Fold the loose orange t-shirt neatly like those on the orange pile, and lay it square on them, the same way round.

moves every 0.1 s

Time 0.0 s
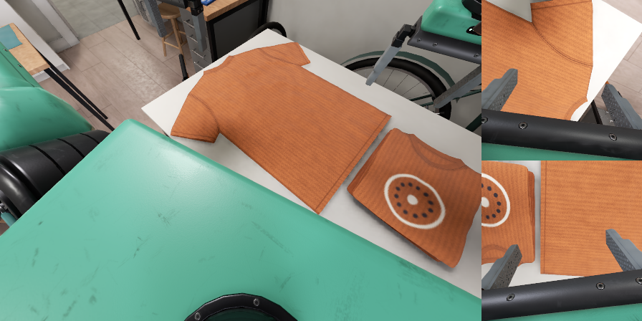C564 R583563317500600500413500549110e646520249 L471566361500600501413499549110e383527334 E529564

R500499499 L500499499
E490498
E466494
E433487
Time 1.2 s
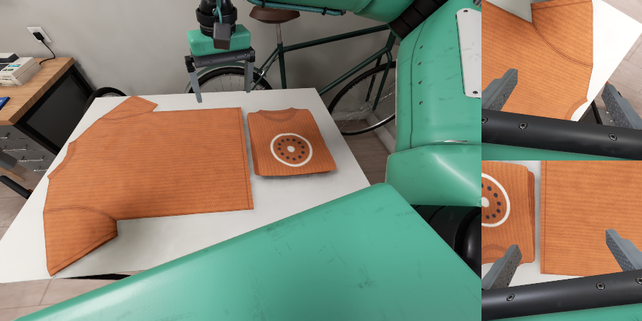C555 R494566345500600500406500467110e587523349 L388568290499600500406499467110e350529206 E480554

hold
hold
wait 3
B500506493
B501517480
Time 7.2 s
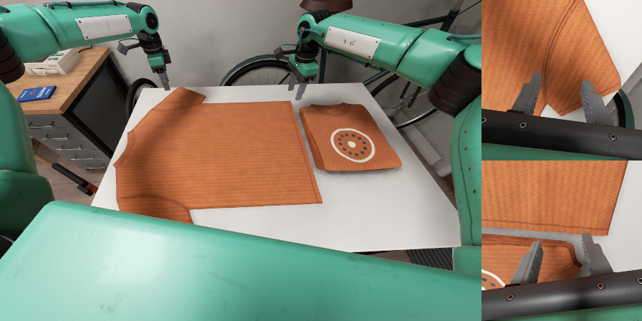C556 R557608399500600500473500596051e606544317 L433608415500600500473500596051e391536329 E510556

R503516524501513500496 L501514529501513500496
R503514522501512500500 L501513527501512500500
R503513520500511500497 L501512523500511500497
R503511517500509500500 L501510520500509500500e531515516
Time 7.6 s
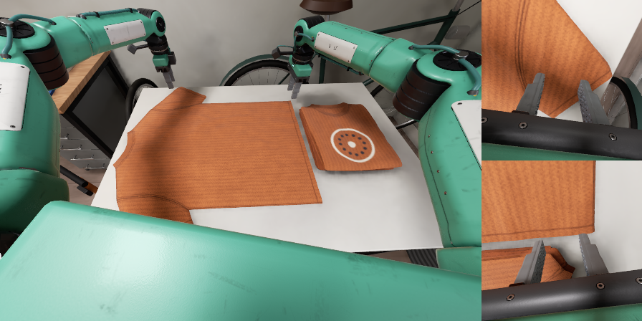C556 R558615409500600499490501599044e595550322 L433615426500600499490501600044e403543337 E510556

R502509514501508500500 L501508517501508500500
R502504508 L501503509
L501500501
hold
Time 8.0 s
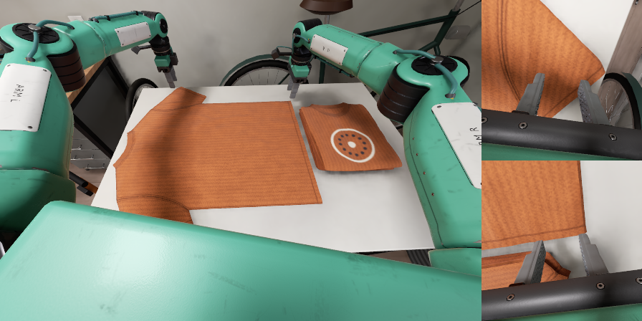C556 R558617412500600500495500600044e589553323 L433617430500600500496500600044e409546340 E510556

hold
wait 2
L501498498
R501499497 L502497497
hold
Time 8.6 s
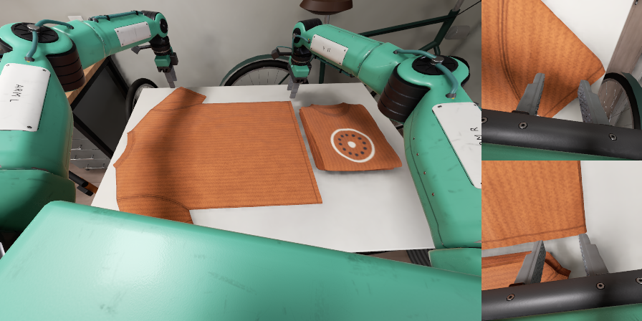C556 R559617412500600500495500600044e590552323 L433617430500600500495500600044e408546340 E510556

hold
hold
R501504500 L500504501
R501509501 L501509504
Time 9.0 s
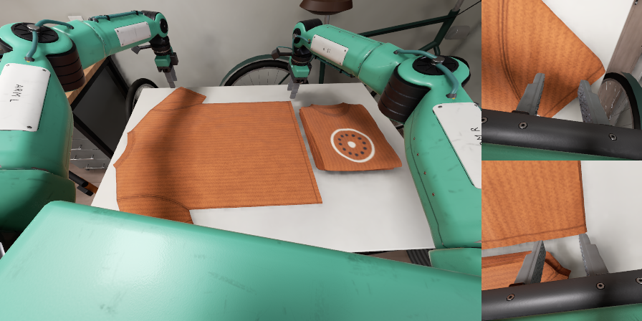C556 R559617412500600500495500600044e590553324 L433617430500600500495500600044e409547340 E510556

R501513503 L502513506
R501515503 L502515506
R501516502 L501515505
R502515501 L502515504
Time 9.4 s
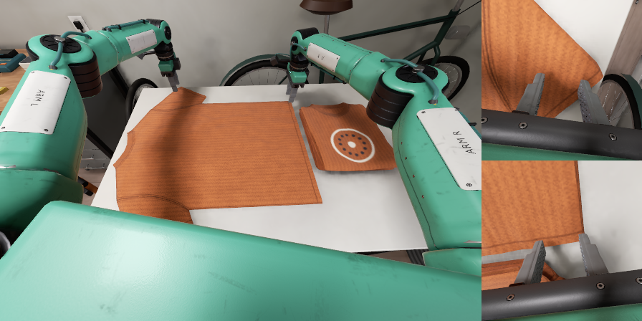C556 R559624414500600500495500600044e586557324 L434624433500600500495500600044e414552342 E510556

R501514500 L501513502
R501513499 L501512500
R500511498 L500510499
R501508498 L500509498
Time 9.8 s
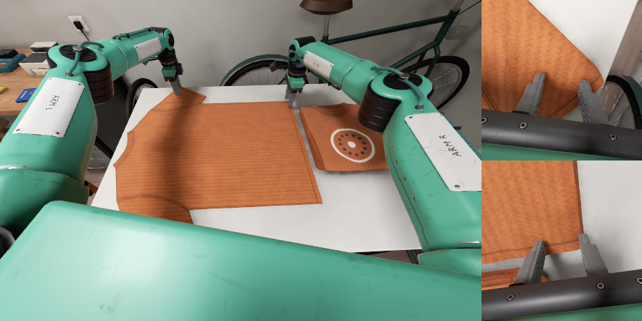C556 R559630414500600500495500600044e584561325 L434630435500600500495500600044e417557343 E510556

R501506498 L500506498
R500505498 L501503498
L501501498
hold
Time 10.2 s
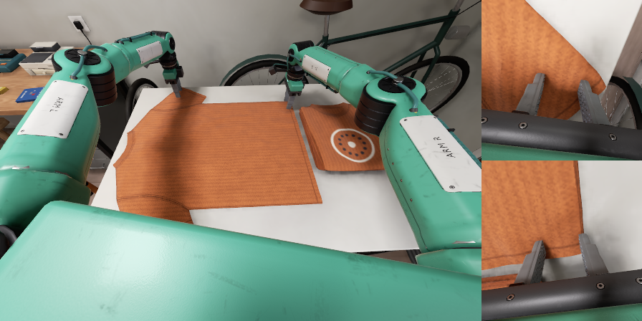C556 R559633415500600500495500600044e582563325 L434633435500600500495500600044e418559344 E510556

hold
hold
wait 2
R501498496 L501498497
hold
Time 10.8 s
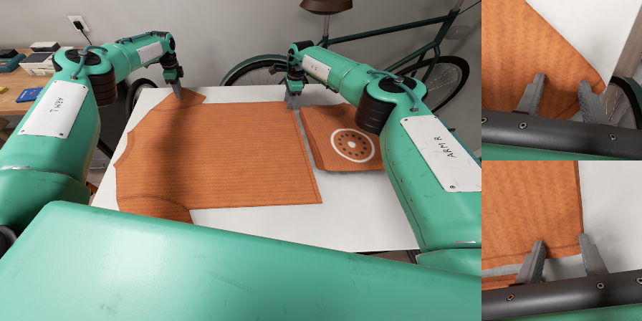C556 R559633414500600500495500600044e583562325 L434633435500600500495500600044e418559343 E510556

hold
hold
R501500498 L500500497
R501502498 L501501497
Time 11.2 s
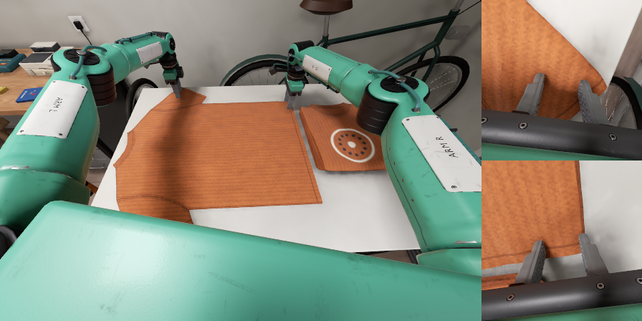C556 R559633414500600500495500600044e583562325 L434633435500600500495500600044e418559343 E510556

R500503498 L501501498
R500502497 L501501498
hold
R501500498 L500500498
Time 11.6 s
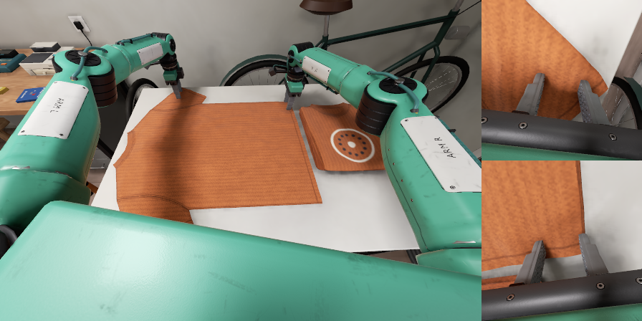C556 R559634414500600500495500600044e583563325 L434634435500600500495500600044e418559344 E510556

hold
hold
hold
R501500496500500500490 L501500496500500501490
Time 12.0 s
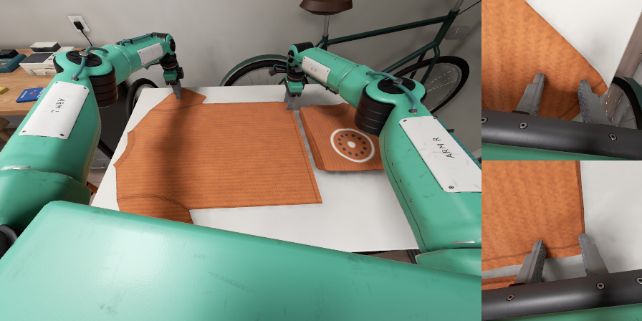C556 R559634414500600500495500600044e583563325 L434634435500600500495500600041e418559344 E510556

R501501495500500500490 L501500495500500501490
R501501494500500500490 L501500494500500500496
R501501494500500500490 L501500494500500500490
R501501495 L500500494
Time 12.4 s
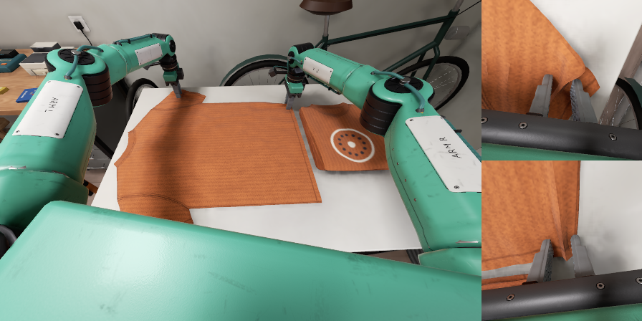C556 R559634413500600499495501600024e585563325 L434634433500600500495500600024e416558343 E510556

R501501495501500500493 L501500494500500500492
R501501494 L501500494
R502501494500500501494 L501500495500500500495e503498502
R502501494 L501500495
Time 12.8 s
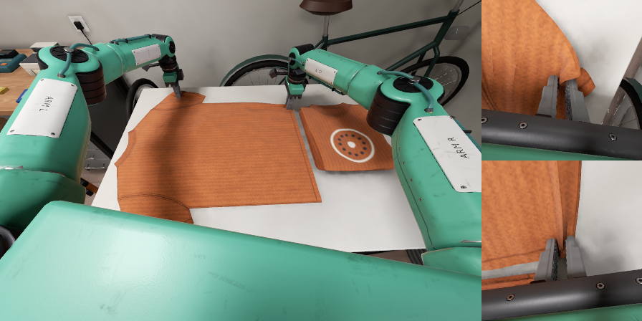C556 R559634411500600500495500600011e589562324 L434634432500600500495500600012e413557342 E510556

R501501495500500500496 L501500495500500500496
R501501495 L500500494
R501501495 L500500494499500500495
R502501495 L501500495
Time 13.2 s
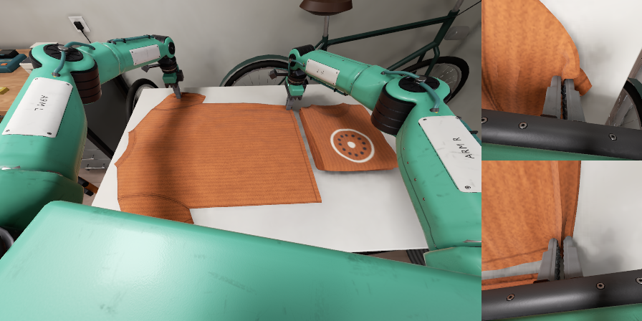C556 R559634410500600500495500600006e591561323 L434634430500600500496500600004e411556342 E510556

R502501496
L500500497
hold
hold
hold
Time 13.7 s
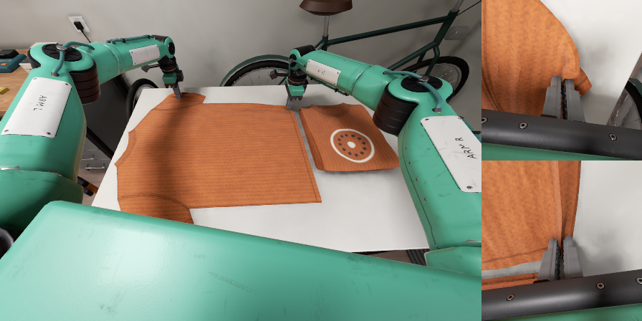C556 R559634410500600500495500600006e592561323 L434634430500600500496500600004e411555342 E510556

R501498498 L501493498
R501495497 L501485497
R501493497 L500480496
R501492497500500500495 L500478495
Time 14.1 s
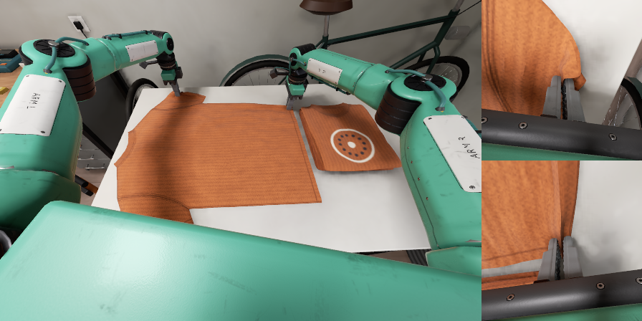C556 R559633409500600500495500600006e593560323 L434629429500600500495500600004e409553340 E510556

R501492496 L501478492
R501492496 L502477491
R501491495 L502477489e494485495
R501491494 L502476487501500500500
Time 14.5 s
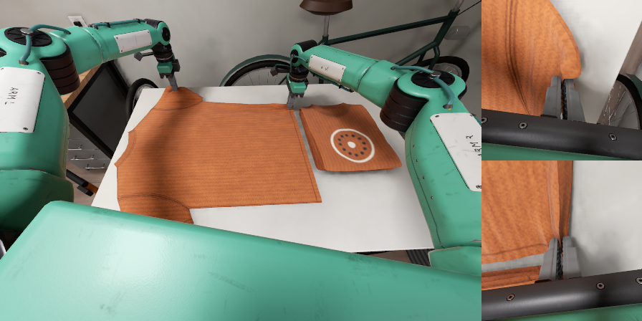C556 R559629408500600500495500600004e595558322 L434620426500600500496500600004e405546338 E510556

R502492493503501500500 L501475483503500500500
R501491492505500500500 L501475480505500500500
R501491491506500501500e517489494 L502477478506500500500
R501492490506500501500 L503478476506500500500
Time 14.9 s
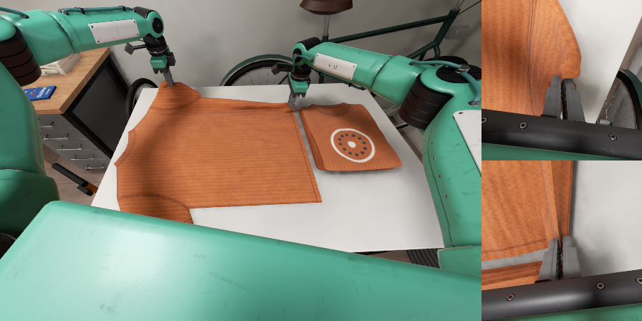C556 R559626405500600506495494600004e602554320 L435610418500600507496493600004e394538331 E510556

R502493489506500501500 L503480474506500501500
R501494489506500500500 L502482472506500501500
R501494489506500500500 L502483471506500500500
R501494488506500501500 L502485470505500500500e480492480
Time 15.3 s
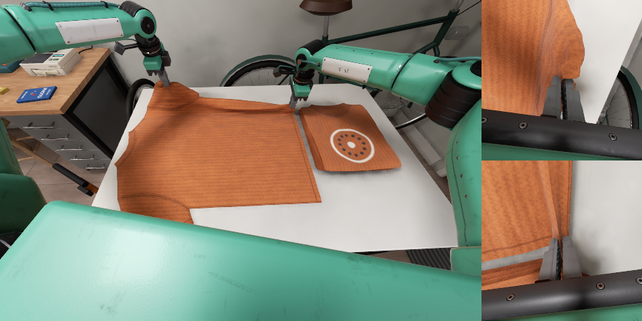C556 R559624401500599515495485599004e611550316 L435603407499599516496484599004e382533322 E510556

R501494488506500501500 L503488470505500500500e483492481
R502496488506501500500 L503490470505500500500
R502497489505501500500 L503492471505500500500
R501497490505500501500 L502495473505500501500
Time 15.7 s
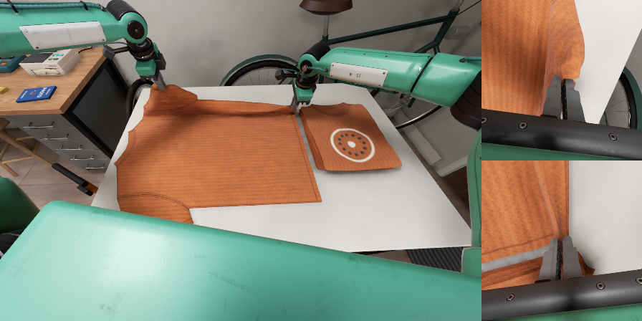C556 R560621397499597524496476597004e617547312 L436598395499597524496476597004e373531312 E510556

R501498490505500501500 L502497474505500501500
R501499491505500500500 L502497476504500500500
R501499491504500500500 L502499478504500500500
R501499492503500500500 L502500481503500500500
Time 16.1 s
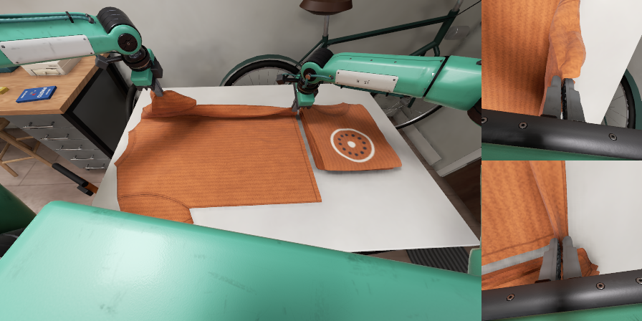C556 R560621393499595531496469595004e622546310 L436597384499595531496469595004e367532306 E510556

L501499488
R501499498
hold
R500499499
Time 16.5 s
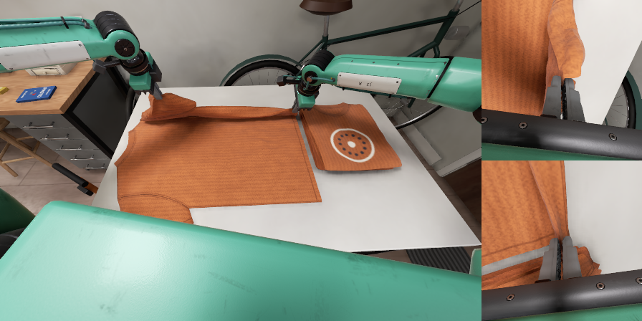C556 R560621392499595532496468595004e623546309 L436598382499595531496469595004e365533304 E510556

L501499499501500500500
Le503496502
R501499500
hold
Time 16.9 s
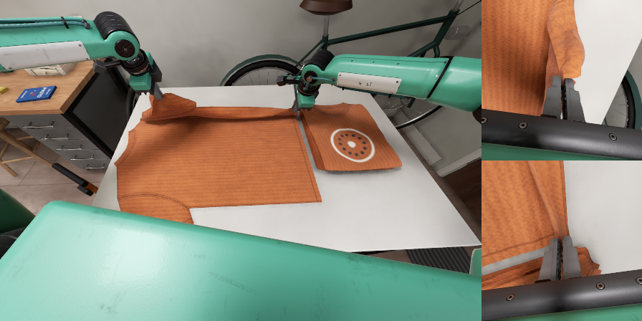C556 R560621393499595532496468595004e623546309 L436598382499595532496468595004e366532304 E510556

hold
hold
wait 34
R501499499501500500500 L501499498
R501499496502500500500 L501500491502500501500
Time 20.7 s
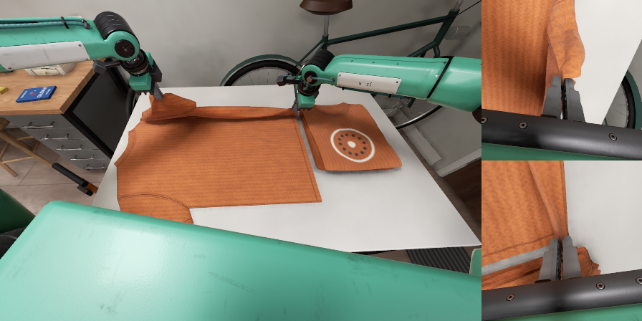C556 R560621392499595532496468594004e623546309 L436598381499595532496468595004e365532304 E510556

R501499494503500501500 L501501484503500501500
R501499492504500501500 L502502479504500500500e491511491
R501499491505500500500 L502503477504500500500e489516490
R501501490505500500500 L502505476505500500500
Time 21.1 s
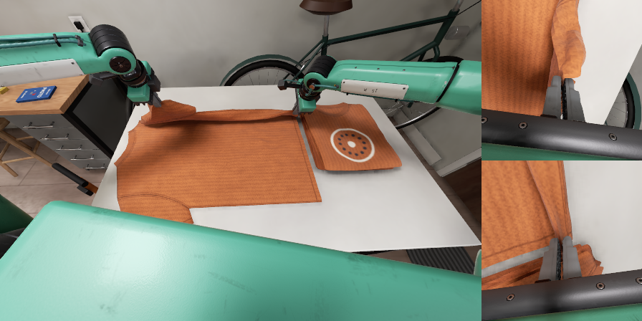C556 R560621390499592538496462592004e626545307 L437599372498592538496462592004e361537299 E510556

R501502491505500500500 L502507475505500501500
R501502490505500500500e505499496 L502510475505500501500
R501502490505500501500e505499496 L502512475505500500500
R501503491506500501500 L502514475506500500500
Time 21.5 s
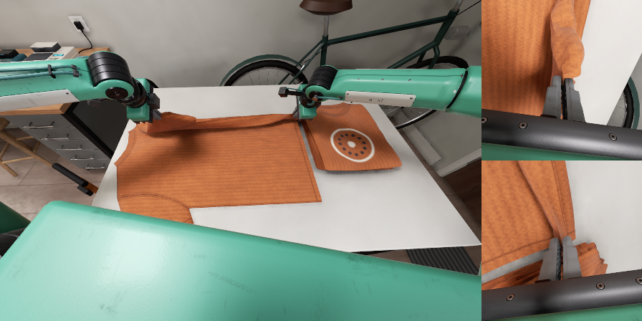C556 R560622386498589545496455589004e629545304 L437604362498589545496455589004e357542294 E510556

R502504491506500500500 L501516476506500501500
R501505491506500500500 L501518478506500501500e495516493
R500505492506500500500 L501518481506500501500e495518494
R501506493506500500500 L501520483506500500500e497514495
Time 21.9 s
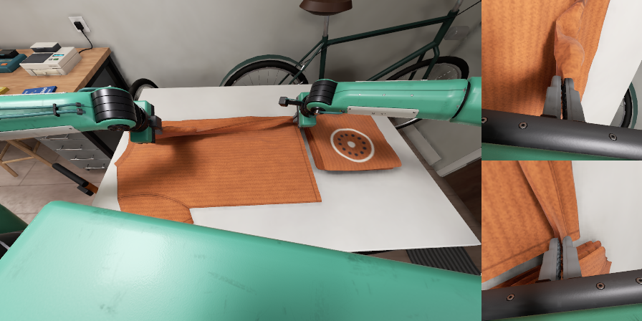C556 R560625383498585553496447584004e632546302 L437613353497585553496447584004e354549289 E510556

R501505495506500501500 L501521485506500500500
R501505495 L501520488
R501506496502500500500 L501519490e500511502
R501506497 L500519493e501510503
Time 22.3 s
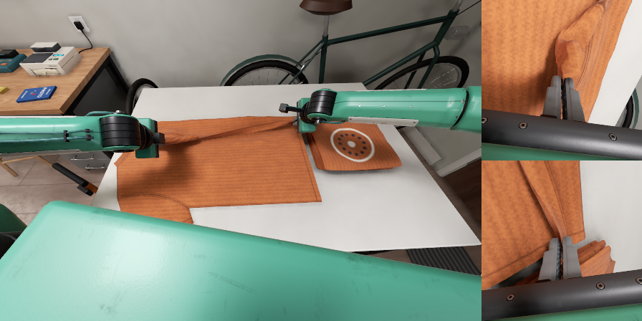C556 R561627381498582557497443582004e634549301 L438622349498582557496443582004e353553288 E510556

R500505498 L500518495501500500500e501505504
R500504498 L501516497
R501503498 L501514498
R501502499 L500507499
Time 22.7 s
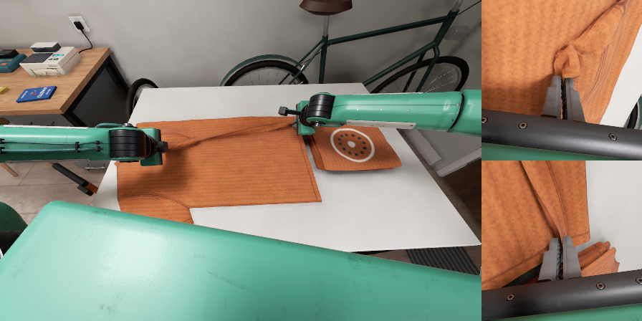C556 R561629381498582557497443582004e634550301 L438629348498582557496443582004e354555290 E510556

L500501499
hold
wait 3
L500500500
hold
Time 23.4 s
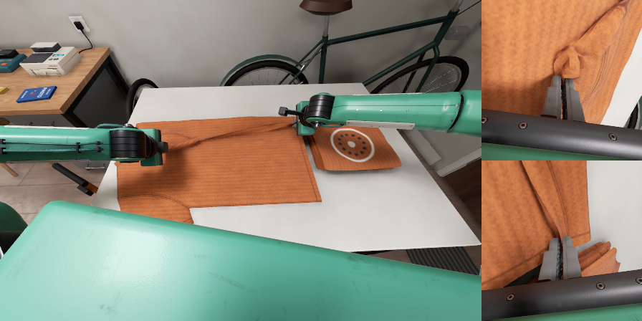C556 R561630381498582557497443582004e634551301 L438629348498582557496443582004e354555290 E510556

hold
hold
R500499498495500500510 L501499498496500500510
R500499496491500500500 L501499496491500500511
R500499496490499500500 L501500496489500500500
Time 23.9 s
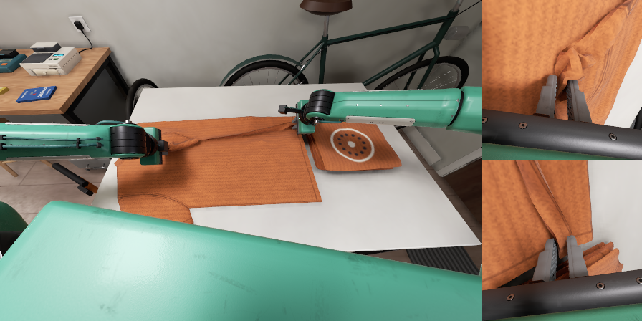C556 R560630380498586552497448586014e633549302 L438629347498586552496448585015e354555291 E510556

R501500496490499499507 L501500496489500499507
R501500495490500499500 L501499496490500499500
R501500495489501500508 L501499495490500499507
R501499495489500500500 L501500495489500500500
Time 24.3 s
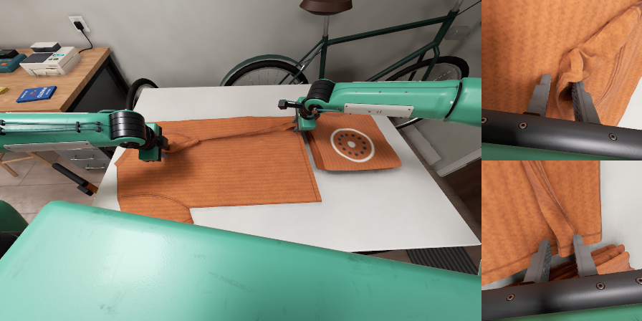C556 R561630379498593537496463593029e631547304 L438630346499593537496463593029e355553292 E510556

R501499495490500499507e492496506 L501500495489500500507
R501499495490500499500e492497506 L501499495490500499500
R500499496490500500500e491501507 L500499495491500499500
R500499497494500500500e493500505 L500499497494500500500
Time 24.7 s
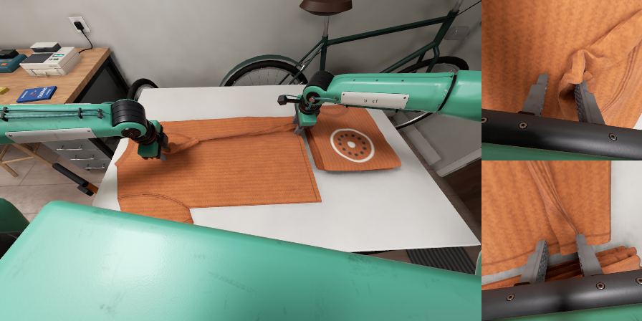C556 R561630377499597523496477597036e628547306 L438630344499597523496477597036e356552294 E510556

R500499498498500500500
hold
hold
R501500497498500500500 L501500496498500500500
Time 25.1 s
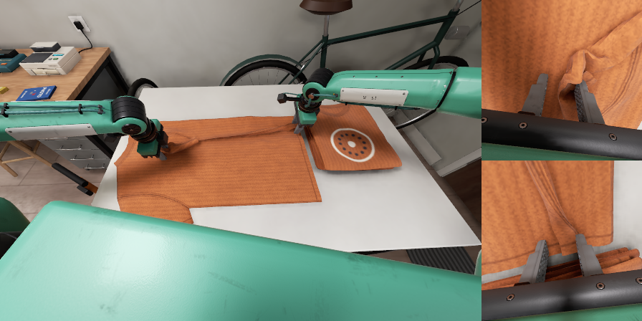C556 R560630377499598521496479598036e627546306 L438629344499598521496479598036e356551295 E510556

R501501495495500500500 L501500493495500500500
R501500493493500500500 L501500490493500499500
R502500491493500499500 L501500489493500499500e502495503
R501499490493500499500 L501500487492500500500e503495505
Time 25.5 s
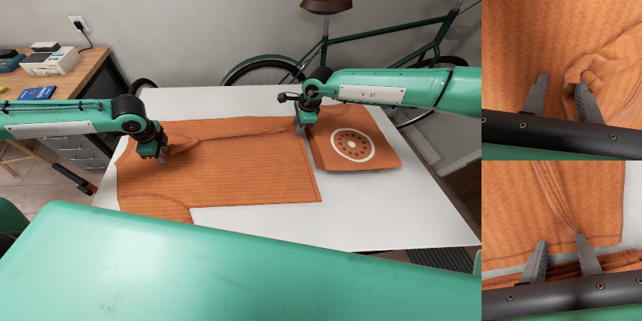C556 R561631374500599512495488599036e626546307 L438630340500599512495488599036e356551295 E510556

R501499489493500500500 L502500486492500500500
R501500488495500500500 L502500485493500500500
R501500488497500500500 L501499484494500500500
R501499487498500500500 L501498482494500499500
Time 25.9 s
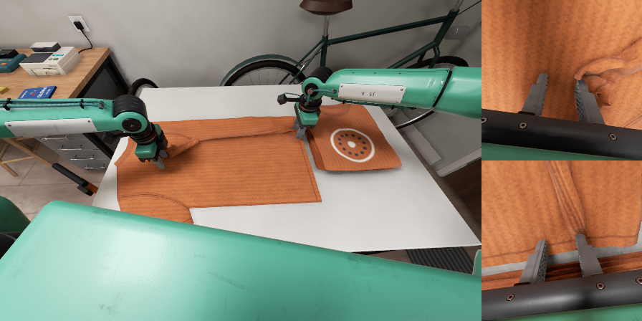C556 R561631370500600504496496600036e626546307 L438631334499600501496499600036e357551295 E510556

R501499485 L502499480494500499500
R502499484498500500500 L502499480494500500500
R502499484 L502499481494500500500
R501499483498500500500 L502498482494500500500
